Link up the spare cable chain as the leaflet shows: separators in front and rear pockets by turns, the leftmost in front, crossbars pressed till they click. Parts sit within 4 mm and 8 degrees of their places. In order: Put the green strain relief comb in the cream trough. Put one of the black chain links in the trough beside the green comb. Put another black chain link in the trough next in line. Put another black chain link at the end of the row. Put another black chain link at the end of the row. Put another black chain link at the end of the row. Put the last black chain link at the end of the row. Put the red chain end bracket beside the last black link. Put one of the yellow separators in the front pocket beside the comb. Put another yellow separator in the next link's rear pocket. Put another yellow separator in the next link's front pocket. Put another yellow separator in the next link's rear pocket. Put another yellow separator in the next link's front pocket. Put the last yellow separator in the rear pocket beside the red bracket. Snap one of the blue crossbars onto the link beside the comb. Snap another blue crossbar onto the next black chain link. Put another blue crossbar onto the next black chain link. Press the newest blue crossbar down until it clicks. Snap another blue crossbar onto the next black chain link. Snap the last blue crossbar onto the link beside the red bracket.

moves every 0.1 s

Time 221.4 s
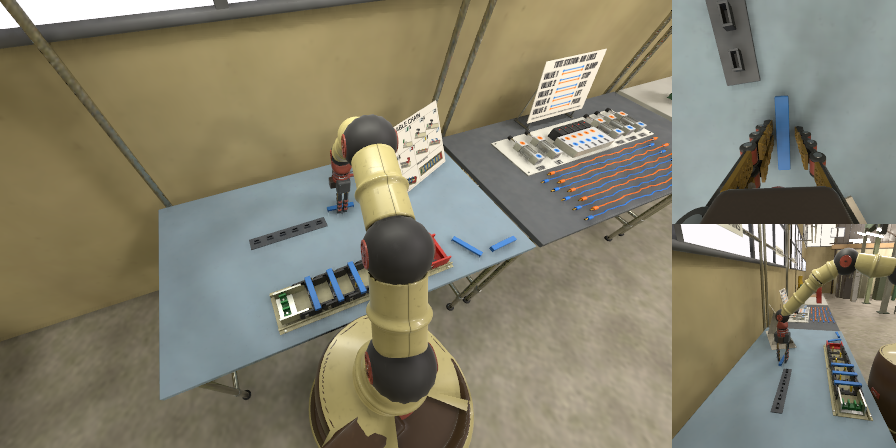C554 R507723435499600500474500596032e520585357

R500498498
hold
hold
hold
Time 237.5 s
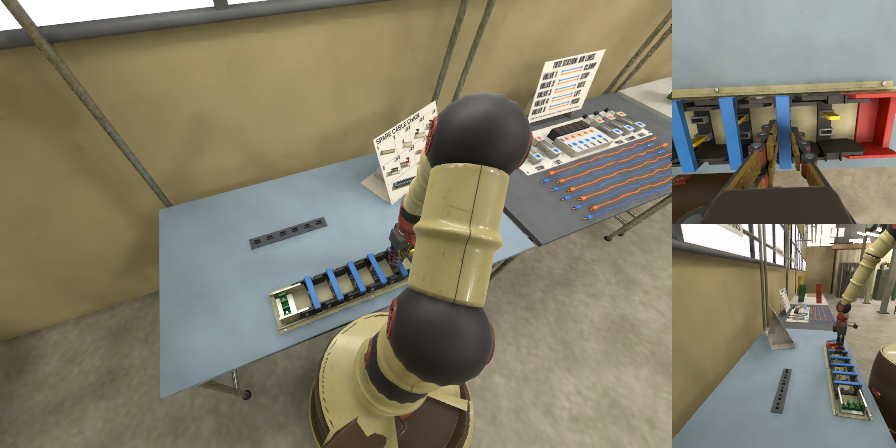C554 R557711364501600499593500537019e545551315

hold
hold
R500502499
R500499499500500500514
hold
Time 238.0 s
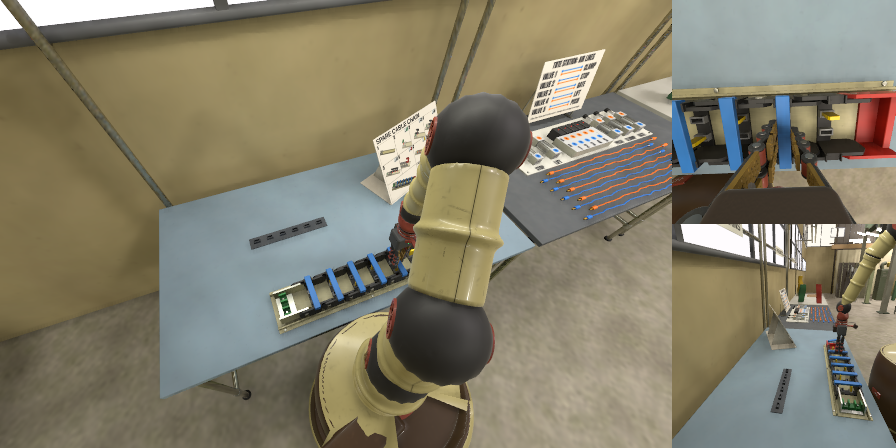C554 R557711364501600499593500537019e545551315

hold
hold
hold
hold
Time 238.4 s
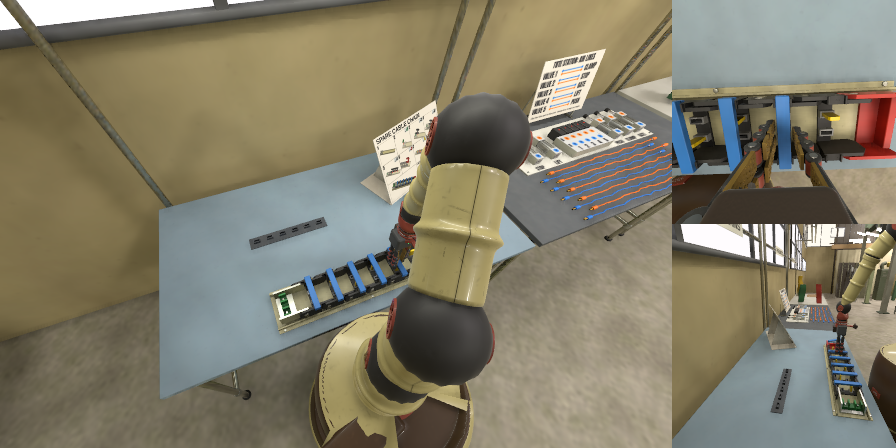C554 R557712363501600499593500537027e545551314

hold
hold
R499496498
R500487498
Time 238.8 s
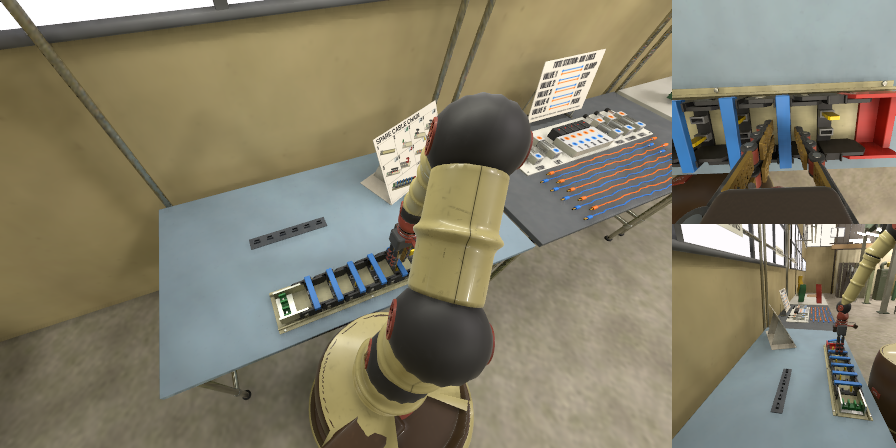C554 R557711363501600499593500537033e545551314

R503477500500500500505
R519473505500498500500
R537475511500495500500
R554484516500492500500
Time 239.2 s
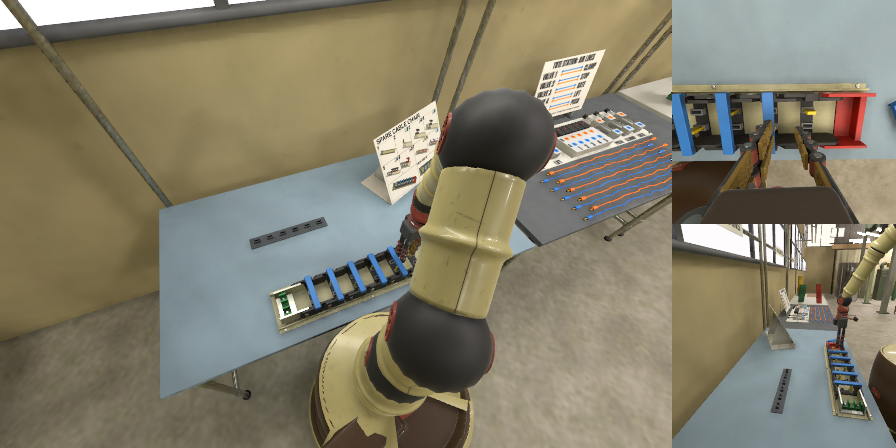C554 R567701367500600500591500541037e547547309

R563493519500489500500
R566499520499486500500
R566500521500484499500
R566501520501483499500
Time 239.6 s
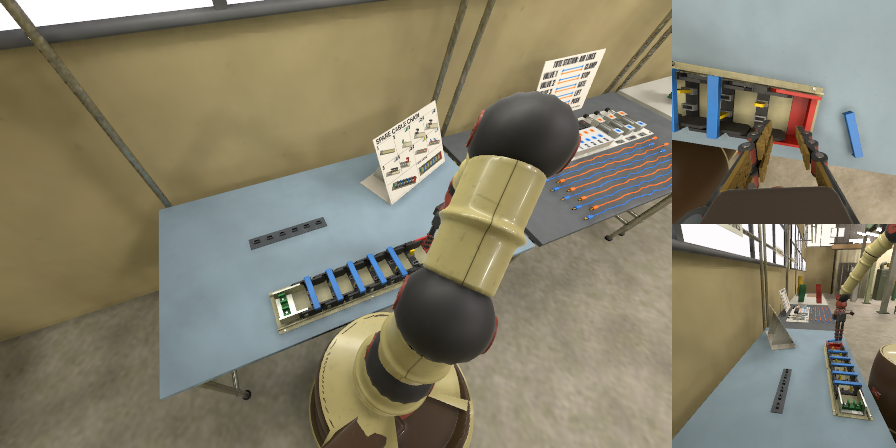C554 R589701374499600499583501556038e558551315

R565501519501483499500
R565501519501484499500
R562502518500486499500
R555503516500489499500
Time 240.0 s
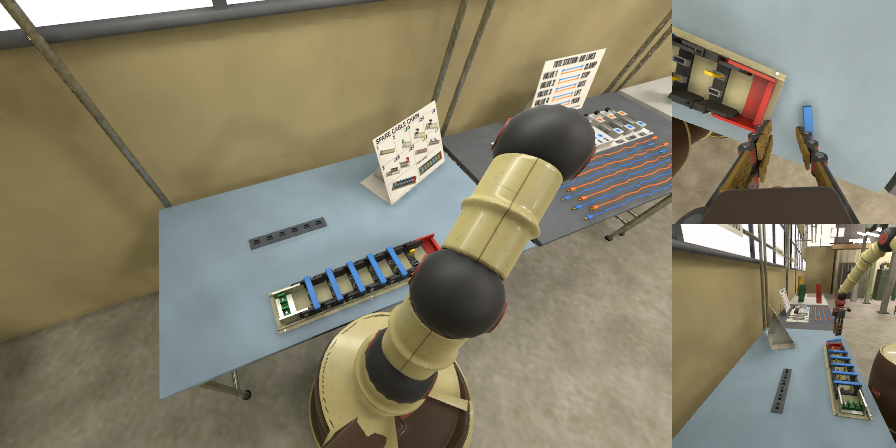C554 R617702383499600499568501574038e571559321

R545505513501492499500
R531508509
R520509505501498498500
R509506502
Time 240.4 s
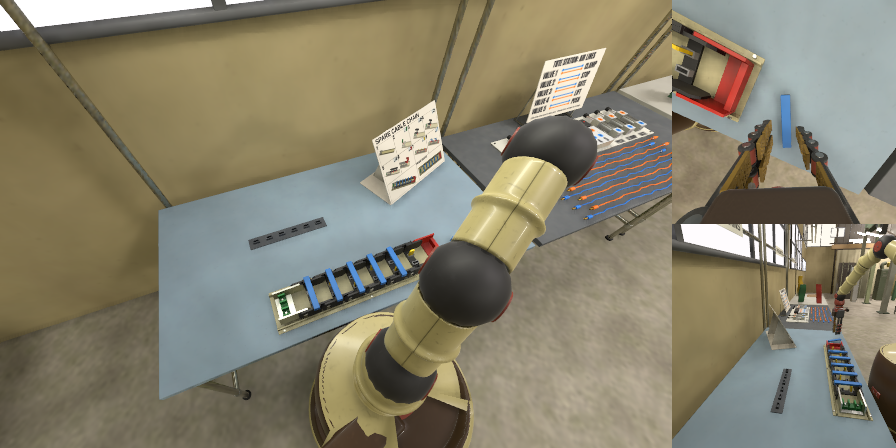C554 R628706386500600500563500578038e579565325

R503501500
hold
hold
R500499499
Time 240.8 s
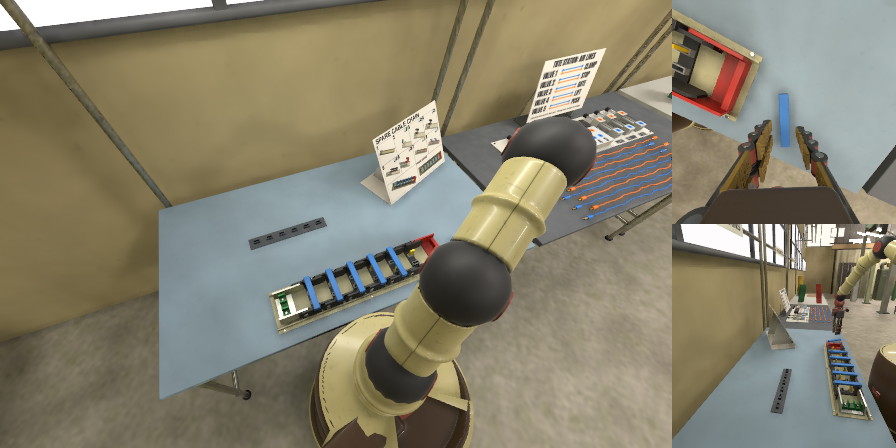C554 R629706386500600500563500578038e580566326

hold
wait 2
R499499499
hold
R500499499
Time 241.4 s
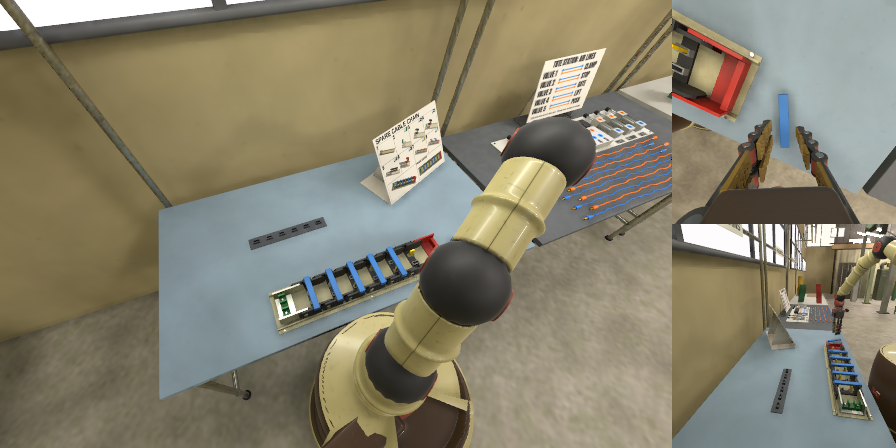C554 R629706387500600500563500578038e580566326

hold
R500498499
R500504499
R500514499
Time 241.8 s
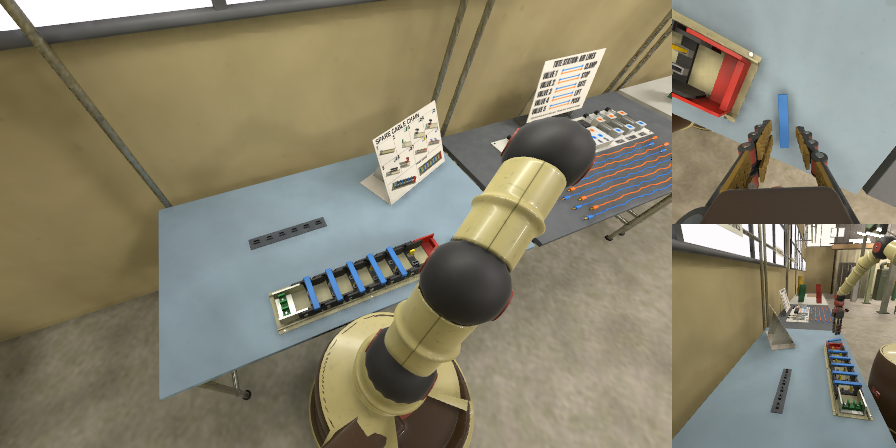C554 R629707387500600500563499578038e580567326

R500526499
R501533499
R501532499
R500525498
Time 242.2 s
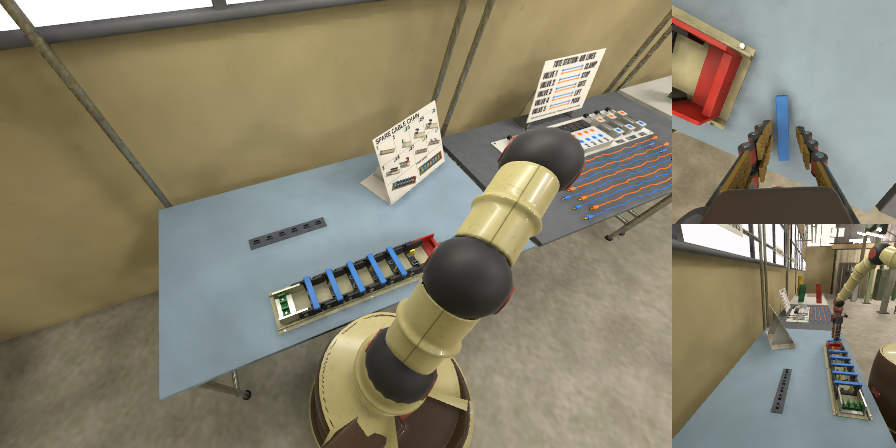C554 R629719387500600500563500577038e584574330

R499514499
R499504499
hold
hold
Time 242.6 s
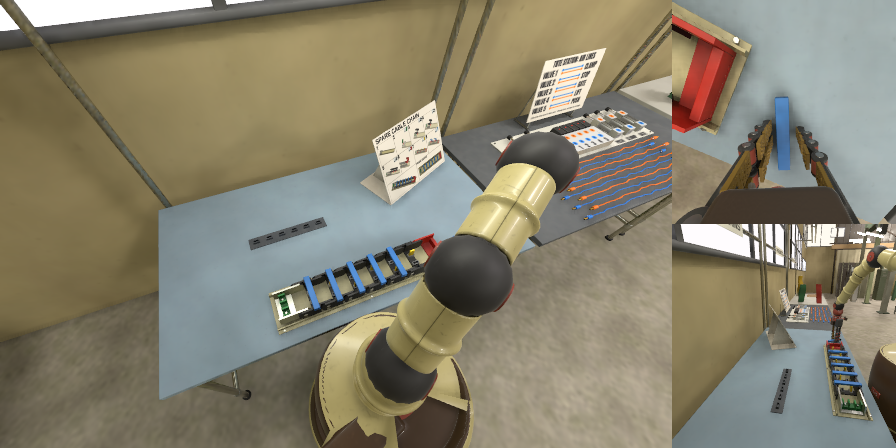C554 R629723387500600500563500577038e585576331

R500499499500500500473
hold
hold
hold
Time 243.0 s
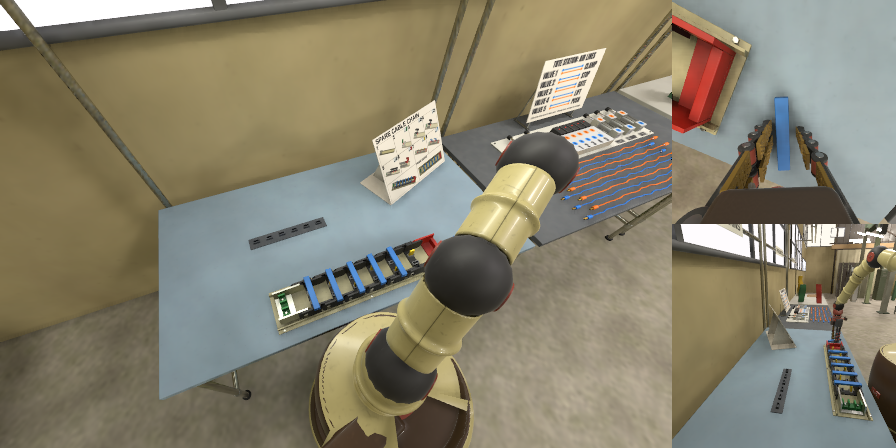C554 R629723387500600500563500577038e585576332

hold
hold
hold
hold
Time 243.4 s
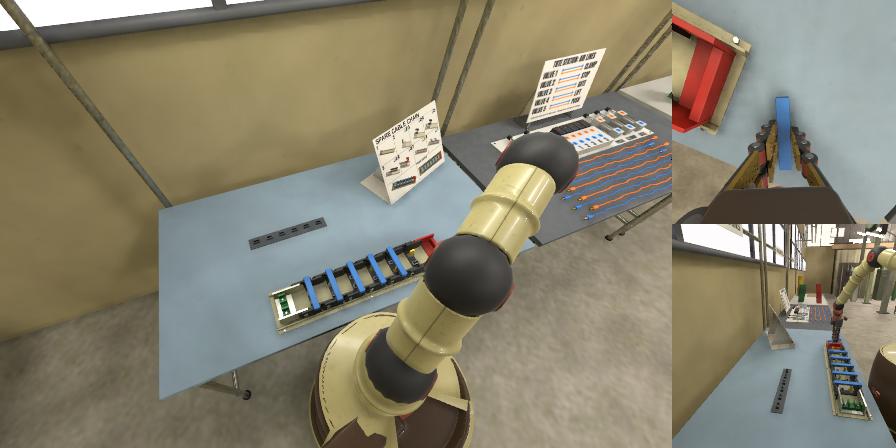C554 R629723387500600500563500577020e585576332

hold
hold
R500498498500500500491
hold
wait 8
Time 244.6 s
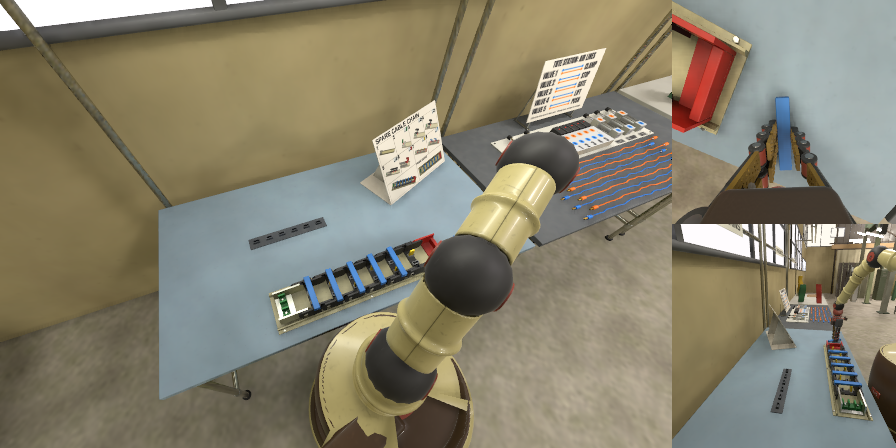C554 R629723387500600500563500577019e585576332

R499486498
R497473498500501501500
R490458496501504500500
R478454492500507500500
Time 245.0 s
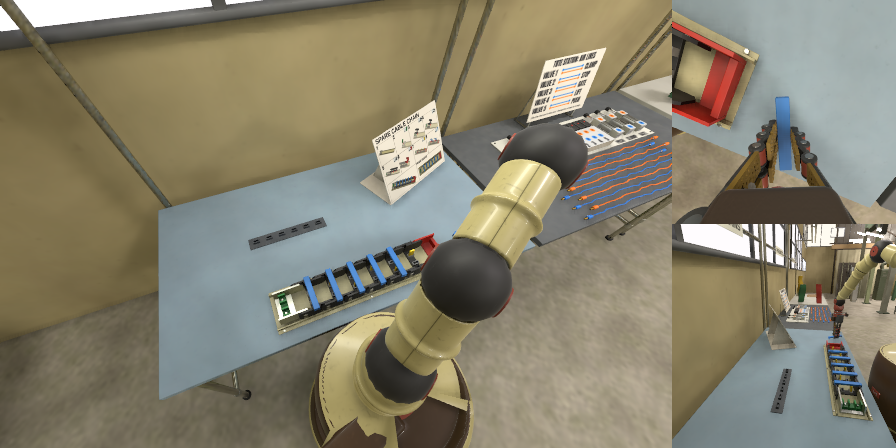C554 R626712386500600501566499575019e581570328

R460459488500512500500
R445471484499516501500
R436485481499519501500
R434492480500519501500
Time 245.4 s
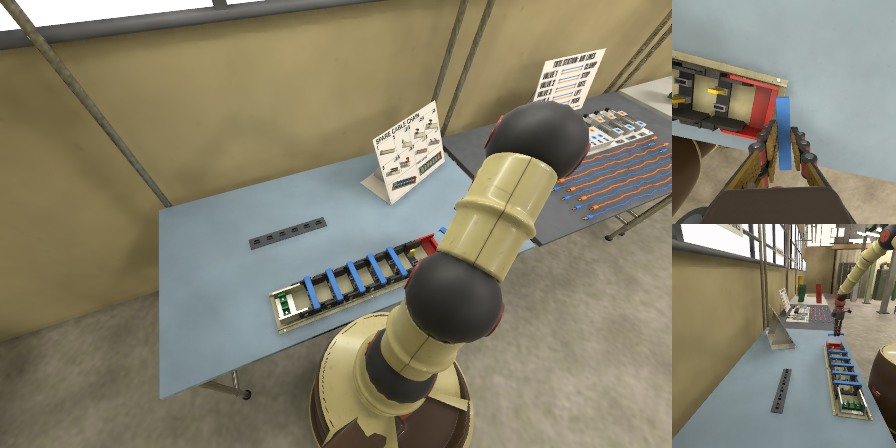C554 R606702380501600500581499559019e568557320

R434497479500519501500
R436499480500517501500
R444502482499513502500
R454504485500509502500
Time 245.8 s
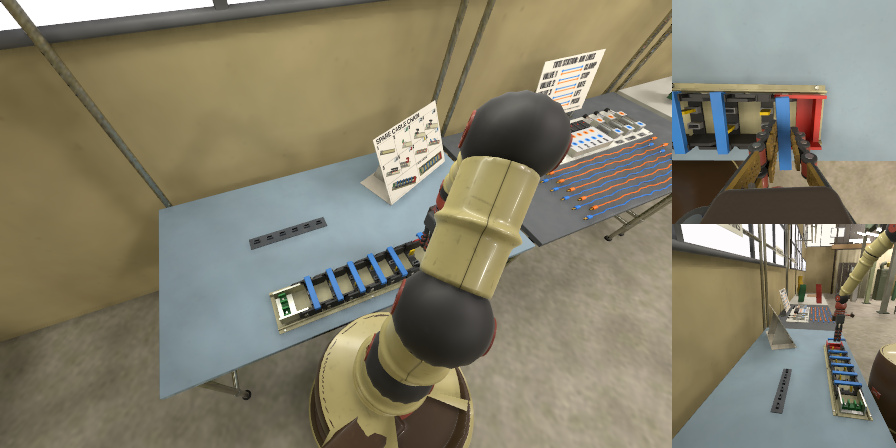C554 R582702373501600500591499541019e556551315

R469509490500506502500
R482512494
R493509497
R498503498
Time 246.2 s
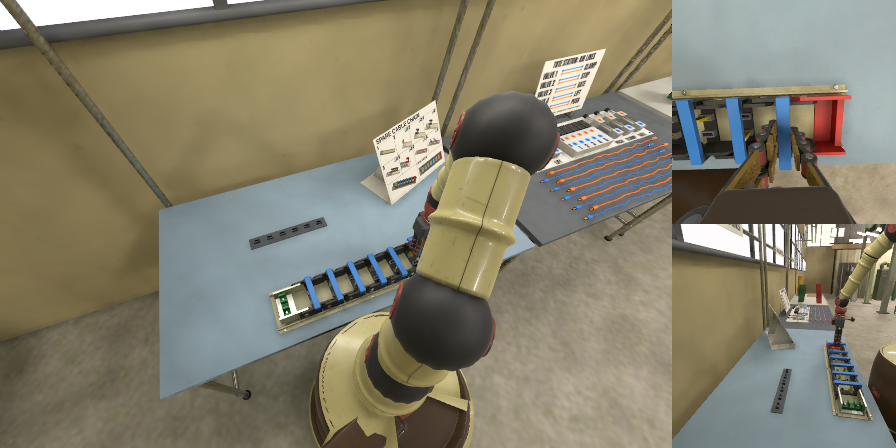C554 R575707371500600500593500537019e553552315

hold
hold
hold
hold
hold
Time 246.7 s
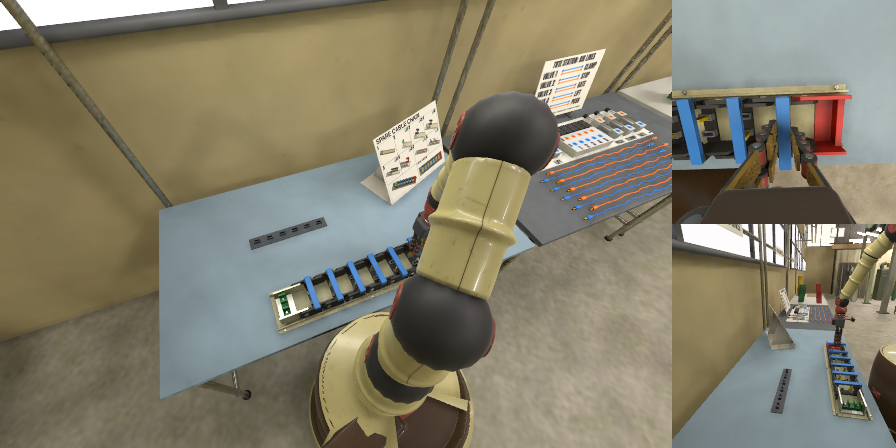C554 R575707371500600500593500537019e553552315

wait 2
R499500500
R499501500499501500500
R499503500
R500504499500500500500
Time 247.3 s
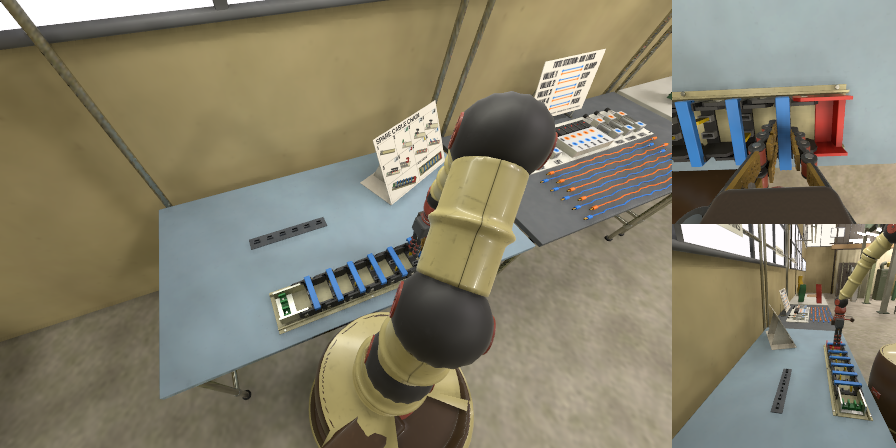C554 R575707372500600499593501536019e553552317

R500505498
R500505498
R500504499
R500504499
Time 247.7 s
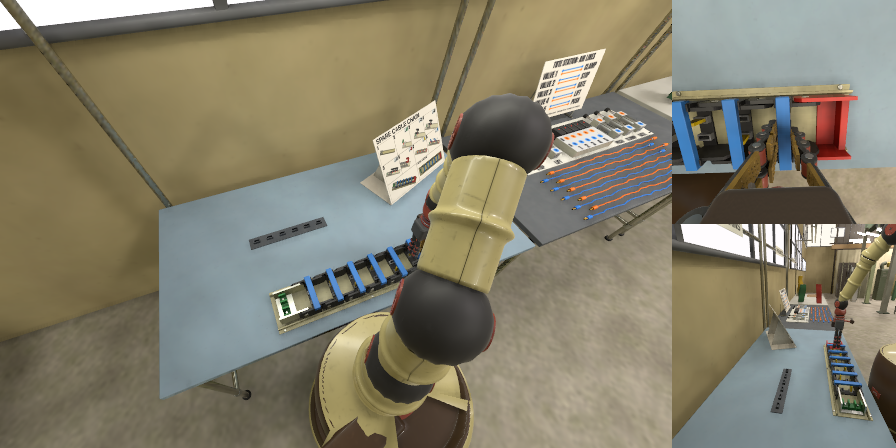C554 R575710371500600499593501537019e554554318

R500504499
R500505499
R500504499
R499506499
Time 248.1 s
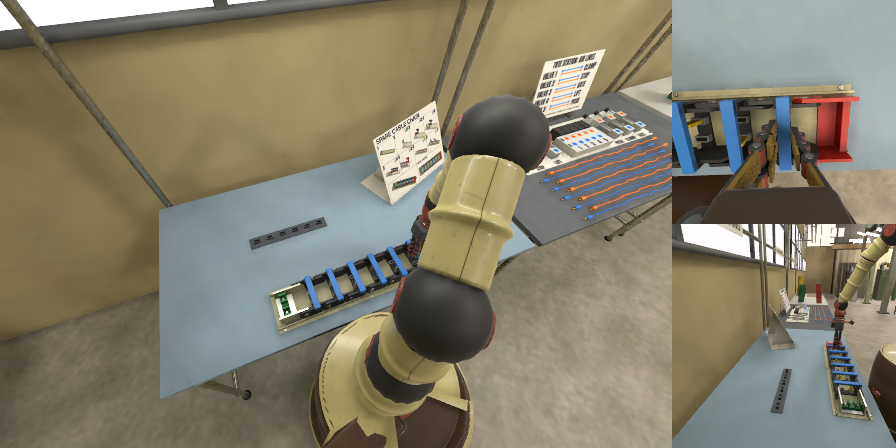C554 R575711372500600500593500537019e554555320

hold
hold
R500502499
R500499499500500500514
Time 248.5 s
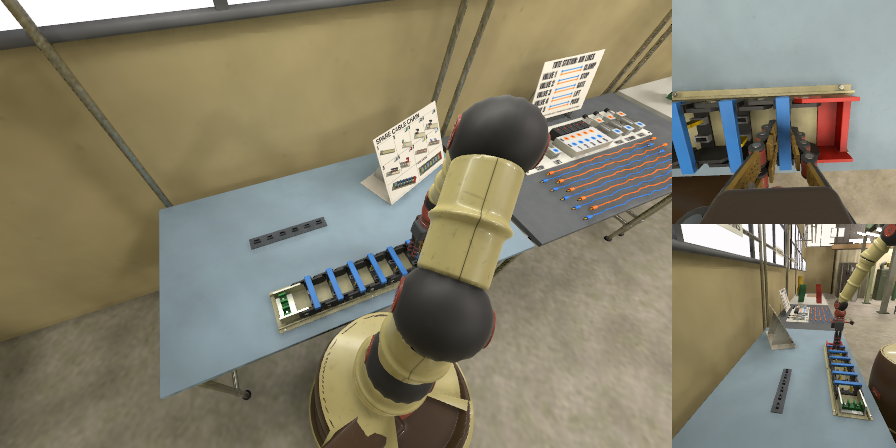C554 R575712372500600500593500537019e554555320

R500498499
hold
hold
hold
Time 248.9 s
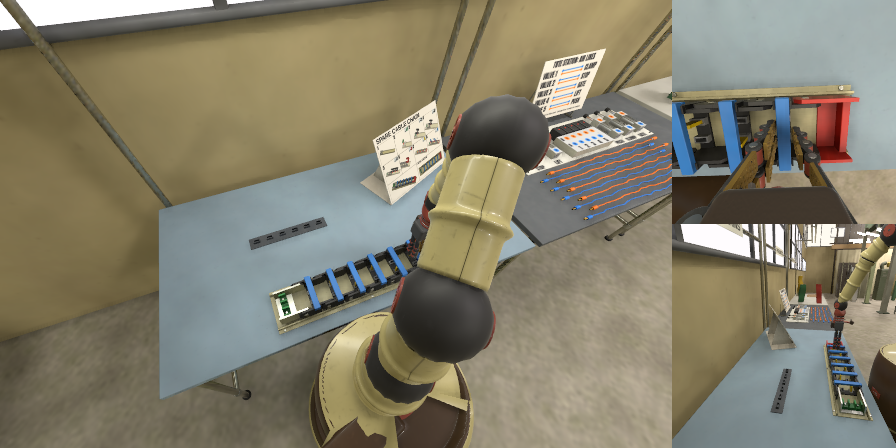C554 R575712372500600500593500537025e554554319

hold
R499496498
R500487498
R500474499500500500540
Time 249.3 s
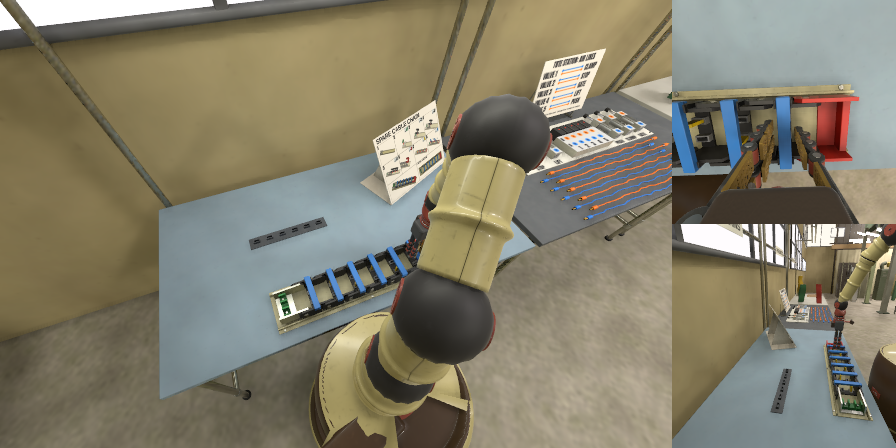C554 R575710371500600499593500537033e553554318

R500460500500500500540
R499452500500500500540
R499448502500500500540
R498447504500500500540
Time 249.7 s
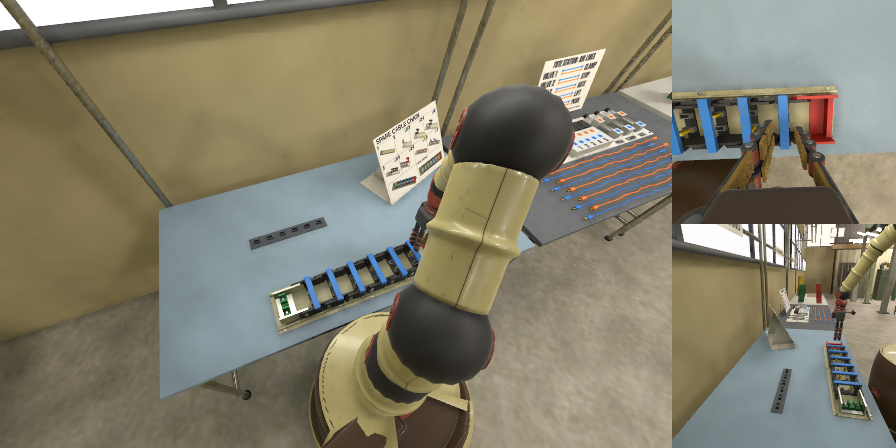C554 R575693372500600500593500537034e549545307

R497450506499500500540
R497454507499500500540
R497463506
R498473504
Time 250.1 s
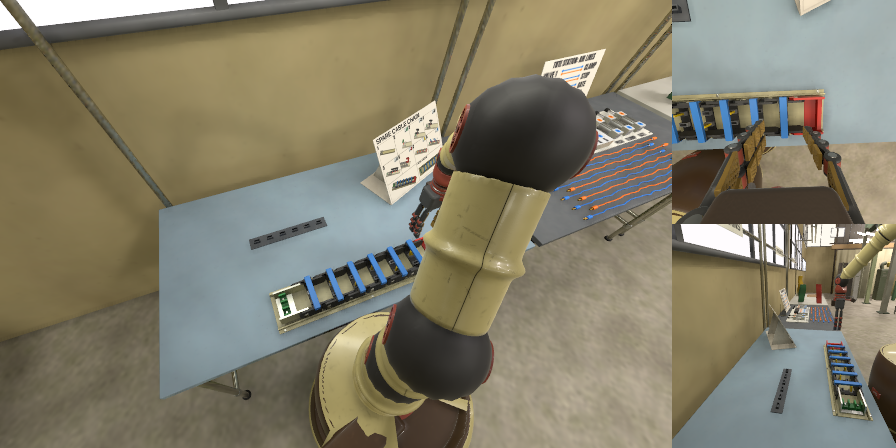C554 R574675375501600500593500537066e545539299

R499485502
hold
hold
hold
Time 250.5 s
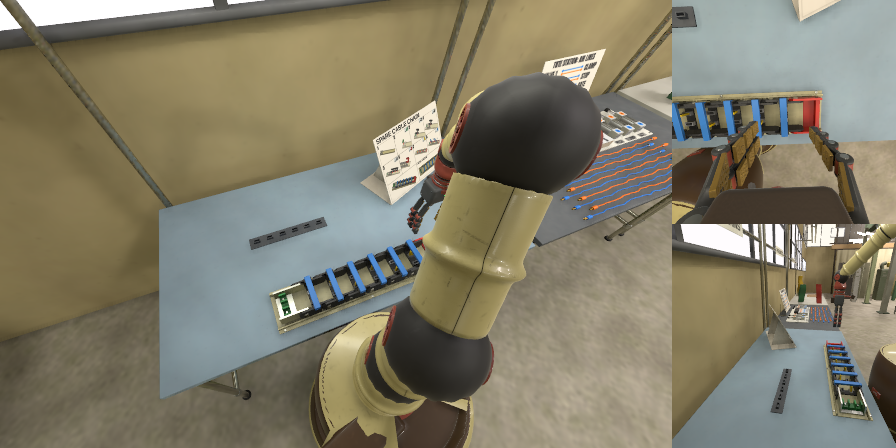C554 R574671376500600499593500537080e544539298

R499498498
hold
hold
hold
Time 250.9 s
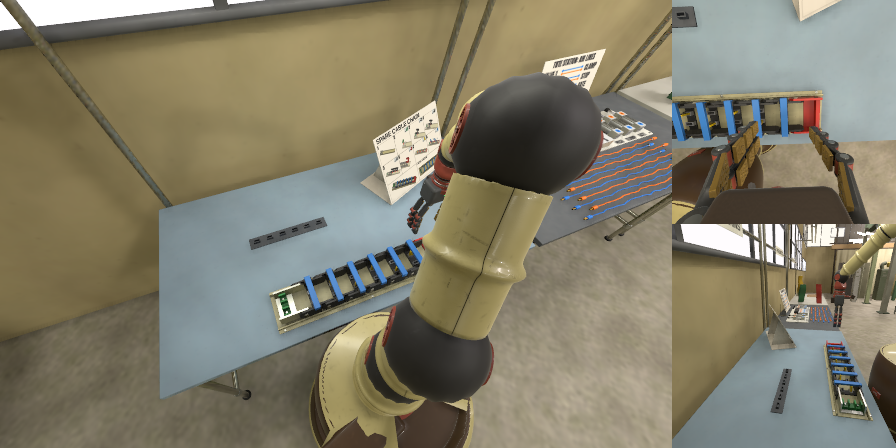C554 R574671376500600499593500537080e544539298

R500499498
hold
hold
hold
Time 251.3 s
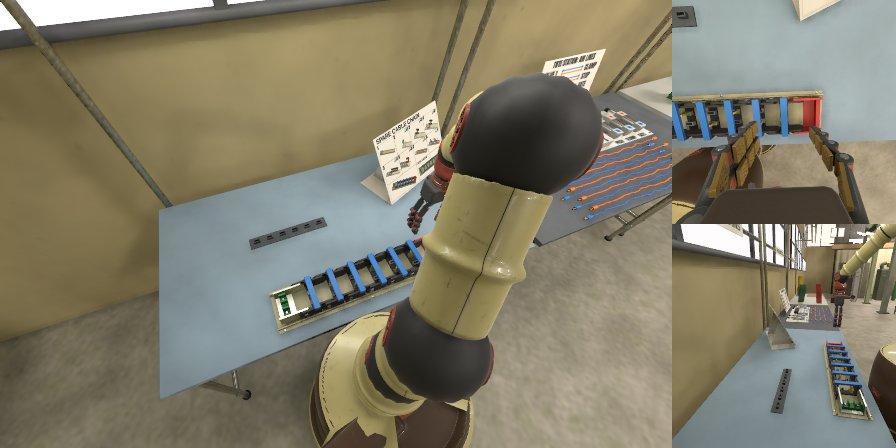C554 R574671376500600499593500537080e544539298

hold
hold
hold
hold
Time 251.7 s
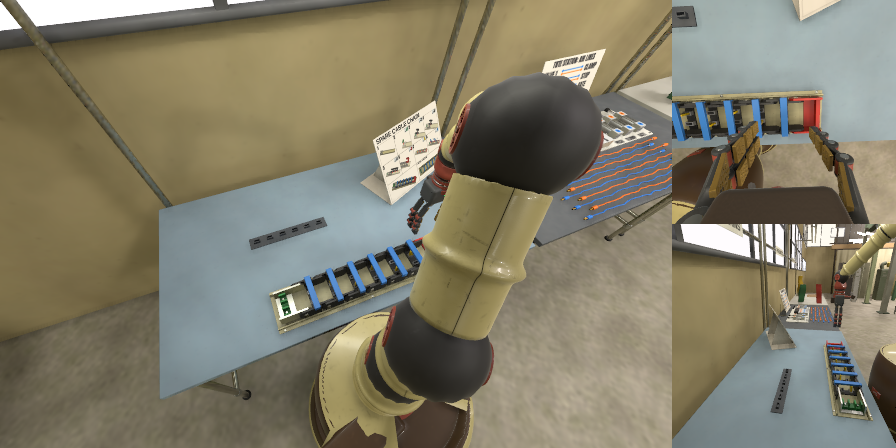C554 R574671376500600499593500537080e544539298

done
